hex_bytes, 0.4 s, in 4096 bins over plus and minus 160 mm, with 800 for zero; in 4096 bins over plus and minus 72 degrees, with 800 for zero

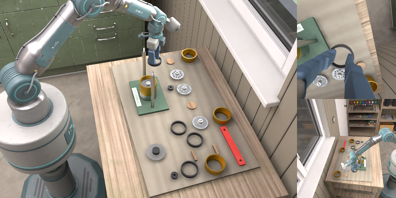R 37 1083 1188, 1 100 2, 40 -2 92, 31. Base. Camera 1182, 0 77 64, 100 0 0

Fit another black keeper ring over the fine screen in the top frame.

61051654085F8067F297A800800800
